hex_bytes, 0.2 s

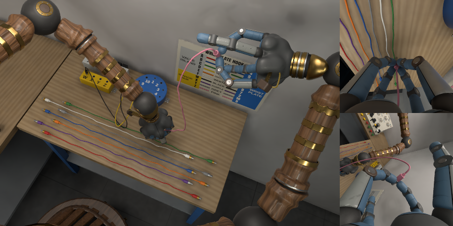R 149 593 469, -86 34 37, 23 -40 89, 7, tips 0 -13 162, 116 0 177, 0 14 163, -117 0 177. L 17 1165 488, 22 98 0, -35 8 93, 8, tips 0 15 178, 15 0 178, 0 -12 178, -13 0 177. Base. Camera 1243, 4 89 45, 100 -5 0

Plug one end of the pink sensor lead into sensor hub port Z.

802801803800800800FFF8008008008008008008008008008008008008608C45E2800800800FFF800800800800800800800800800800800800800800800
